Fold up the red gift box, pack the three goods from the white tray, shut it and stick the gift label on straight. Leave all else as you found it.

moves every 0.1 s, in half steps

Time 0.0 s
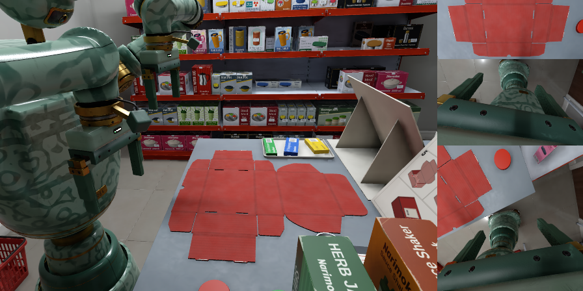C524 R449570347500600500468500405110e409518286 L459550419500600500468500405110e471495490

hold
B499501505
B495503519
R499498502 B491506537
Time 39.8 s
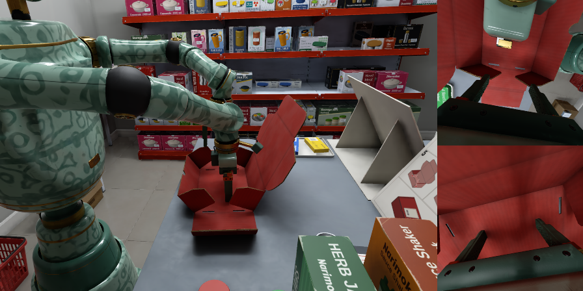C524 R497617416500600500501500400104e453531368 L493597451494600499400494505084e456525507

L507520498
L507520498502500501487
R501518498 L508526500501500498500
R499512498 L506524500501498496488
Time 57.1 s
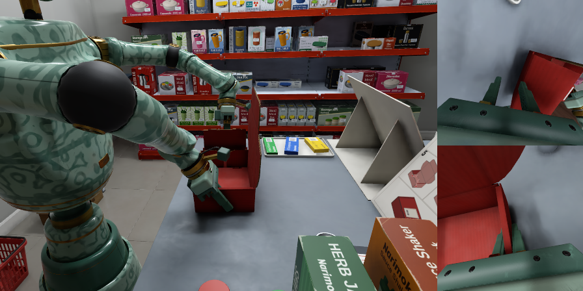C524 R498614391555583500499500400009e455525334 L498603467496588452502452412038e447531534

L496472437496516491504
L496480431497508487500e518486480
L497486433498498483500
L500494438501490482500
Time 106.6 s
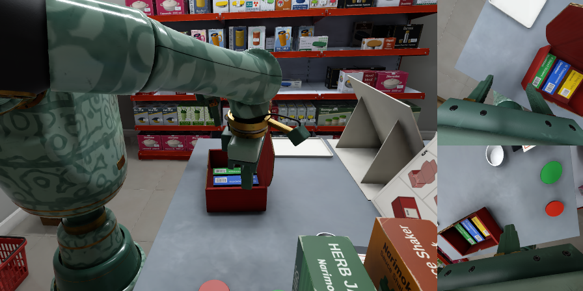C524 R507577360501598520470519407000e454504302 L489580466516598507519504402070e456520529

R523490506518534501500 L504458470501540504500
R525492507518534503500 L503456472501538502500
R526494505518534503500 L503458472501538502500
R526496505518534501500 L504456470503538505500
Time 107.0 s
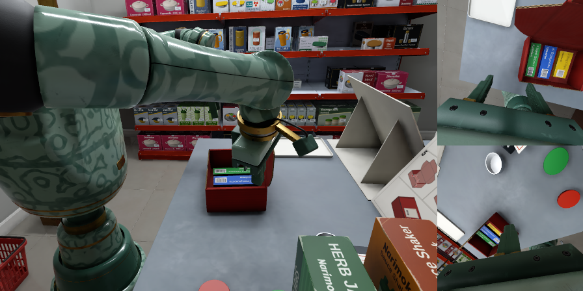C524 R512576361506595531447530421000e453508300 L490571459516599504490505401070e459516525

R526498505518534501500 L503458472503538505500
R528498505518534501500 L503456472501540504500
R528498505518534501500 L503458472501540504500
R527498507518534501500 L503458472503538503500
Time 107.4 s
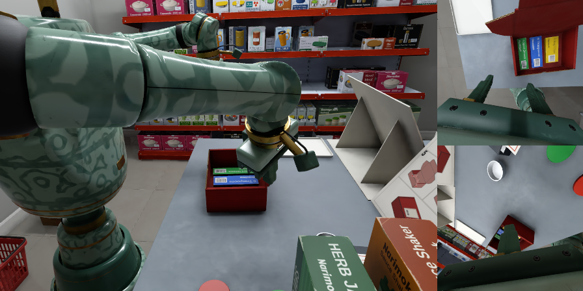C524 R518576362514590541429538441000e452511299 L491561453513599501461506408070e462512521

R527500507518534503500 L504458470503538503500
R527500509518534503500 L504458470501538504500
R526498511516534500500 L507460473501538504500e516494469
R526498513516534500500e497504497 L512460472501538502500
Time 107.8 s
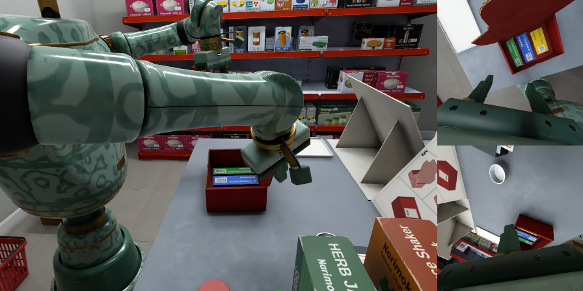C524 R524576365524585548416543466000e452515298 L493553447510600499437506423070e465509515

R526498513518534501500 L516462471503540503500
R523498514518534501500 L520464470503540503500
R518500517518534501500 L524470471501538504500
R519498522518534501500 L529472475501538504500
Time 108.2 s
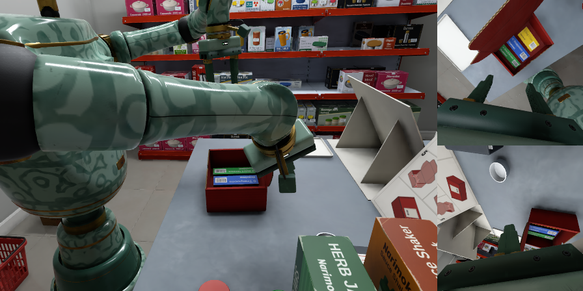C524 R529576368535578551410544494000e452516298 L498545441506600499417504444070e468507507

R517498523518536503500 L533476476501538502500
R513498522518534503500 L537480477501538502500
R510498525516532500500 L539484477501538502500
R510498542515528500500 L541486480501538502500
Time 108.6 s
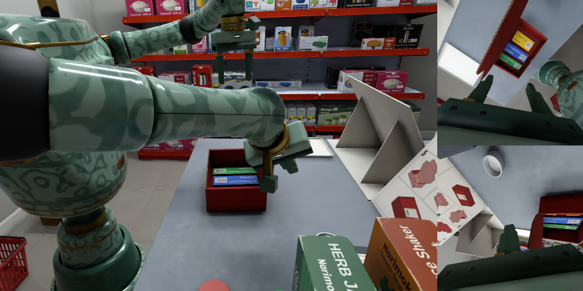C524 R532576373547573550412542521000e453516299 L507541436503600499405502470070e471507498

R506498557510520501500 L542490480501538502500
R503498542506510502500 L544494481501540502500
L544506481501536502500
L545536477502524501500
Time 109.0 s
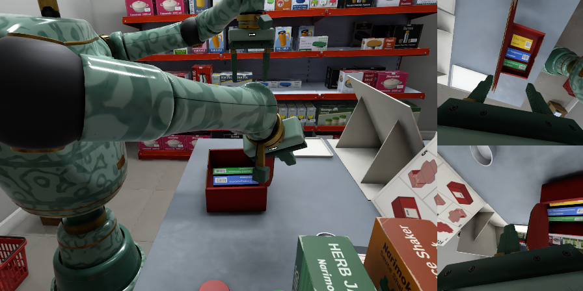C524 R533575380550571550413540529000e457516303 L516542432499600499400499497070e474509486

L543566478
L528570487501502498500
L511554497
L500528500
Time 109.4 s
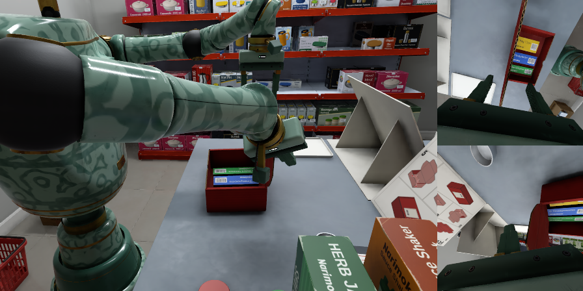C524 R533576380550571550413540529000e457516303 L521554430499600500400499500070e475518480

L498508501
hold
L500500500500500500460
L500500500500500500460
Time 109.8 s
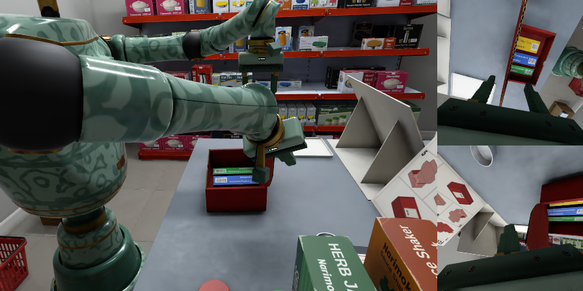C524 R533576380550571550413540529000e457516303 L522555430500600500400500500047e475519481

L498498501500500500460
L498498501500500500468
hold
hold
L498500499
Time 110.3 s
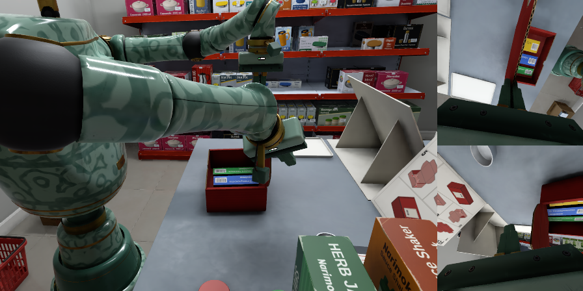C524 R533576380550571550413540529000e457516303 L521555430500600500400500500002e475519481

L496502499
R493500502 L494504500
R467500506 L494506500
R440500509e477492477
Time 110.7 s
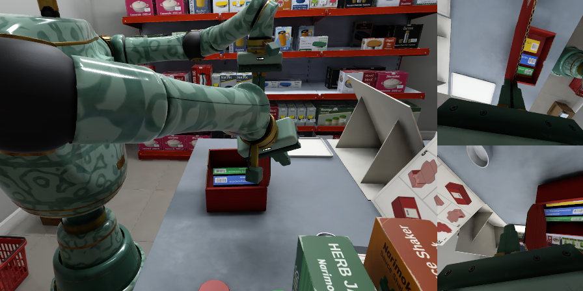C524 R528576381550571550413541529000e456516302 L521555430500600500400500500002e475519481

R427498510e472492474
R426500514
R433502528
R445502545
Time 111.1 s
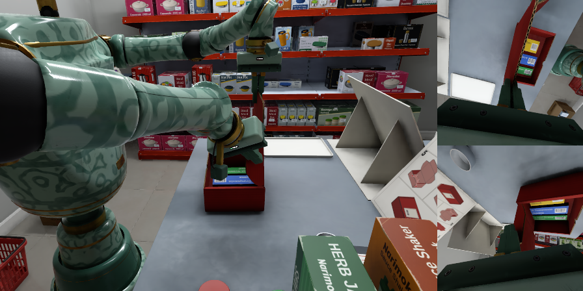C524 R514576385550571550413541529000e451516297 L520555430500600500400500501002e475519481

R467500564
R487500573
R512500571
R533498563500500500500e549496556
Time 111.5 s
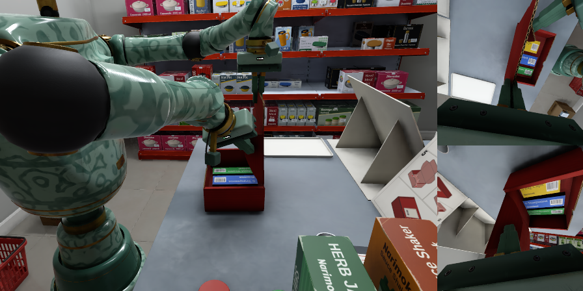C524 R512576397550571549413541529000e459518305 L521555430500600500400500501002e475519481

R538498545e537490547
R534496528e523494531
R522496512
hold
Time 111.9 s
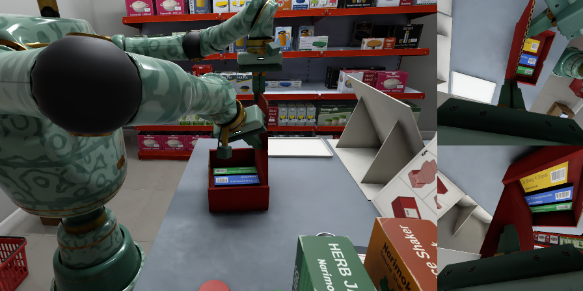C524 R518576403550572549413540529000e464516312 L521555430501600500400501499002e475519482

hold
R488460491496498501500 L495506495499502502540
R472424480489496503500 L497498497499502502540
R473406485481496509500 L507462512499502502527
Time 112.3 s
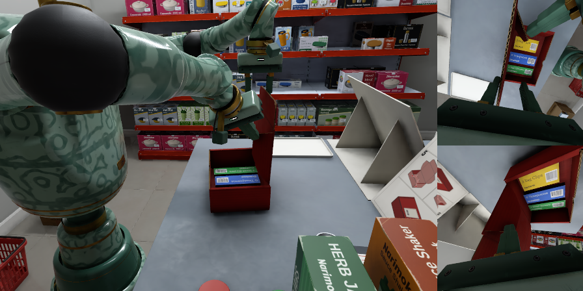C524 R515566401547575546412540526000e462510310 L521554430500600500400500499050e475520482

R485408502473494516500 L515426531498502499500
R502412523468492518500 L518428558491498494500
R514418539466492518540 L515450583485496488500
R519420546466492518540 L509474598480494482500
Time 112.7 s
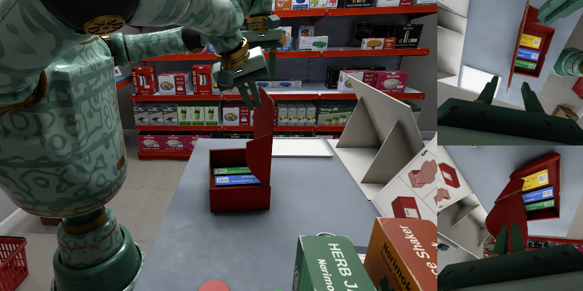C524 R516548406535589529406533513024e464493322 L525541443507599493400507498050e474513491

R520422549466492518540 L502494600478492482500
R521426553466494518537 L501510599476492481500
R520440559469494517500 L504520596477492479460
R517480567471494515500 L512540586477492479460
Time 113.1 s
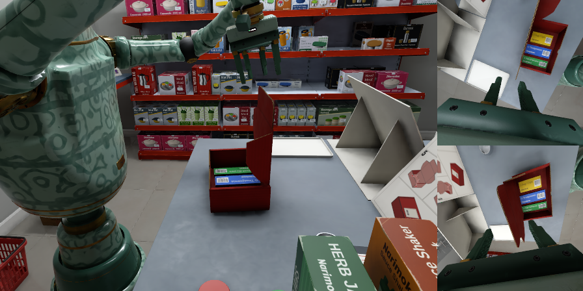C524 R520535418521597508402521501076e467482349 L525544464523595477403521490020e466525515

R520522565477494510500 L518558571476492481465
R523566547486498505500 L525578552476492481500
R522590525496500501500 L531588531476492481500
R517582505 L532592504476492481500
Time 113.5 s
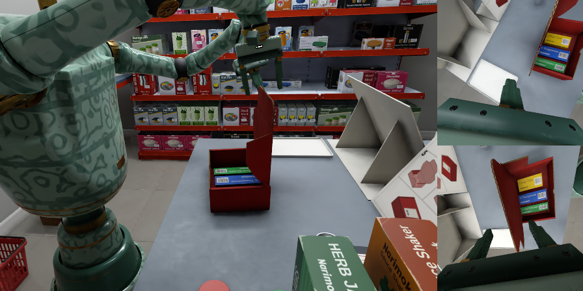C524 R524549427516599500401516498076e470489369 L531561474537585462407531480000e455544525

R511556497501500498460 L528588479477490479500e462596488
R505528497501500498460 L519574445477490479500
R501510498501500498460 L511556426478492480500
R501502498501500498464 L505530443487496488500
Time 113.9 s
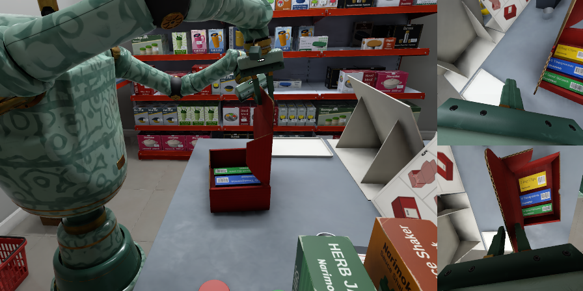C524 R525555427517598500402517497008e472493369 L534575463550572452414540470000e449562521

R501504498 L495510474
L468500489
L441500488
L429500487
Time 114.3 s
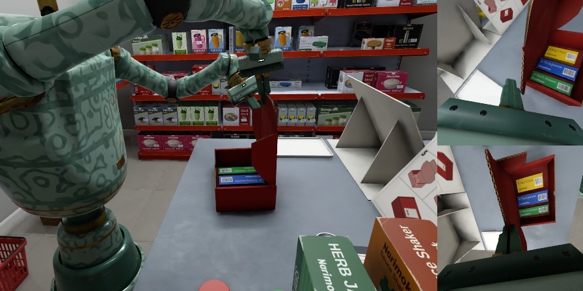C524 R525555427517599500402517497002e472493368 L526576460551571452414541469000e445565523

L427500485500500500500
L435500470
L449500451
L467500436e513518473
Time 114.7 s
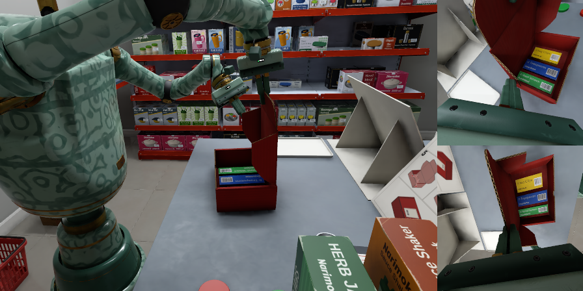C524 R525555427517599500401517497002e472493368 L514576453552571452414541469000e440566526

L488500429e528520456
L515498429
R502502499500502500500 L533498438
L538498456
